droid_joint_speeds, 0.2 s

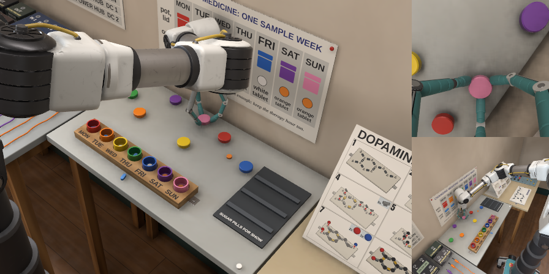R joints 70 28 -101 77 74 -66 63, 639 -157 815, 4 -1 -100, 99 -16 4, 32, tips 0 -22 198, 19 12 199, -19 12 199. Torso joints 489. Base. Camera -352 -718 1805, 64 36 -68, 51 -86 2

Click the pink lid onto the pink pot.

[0.18, 0.24, 0.08, 0.48, 0.01, -0.23, 0.17, 0.90, 0.000, 0.000, 0.000, 0.000, 0.000, 0.000, 0.000, 0.000, 0.000, 0.000, 0.000, 0.000, 0.00]
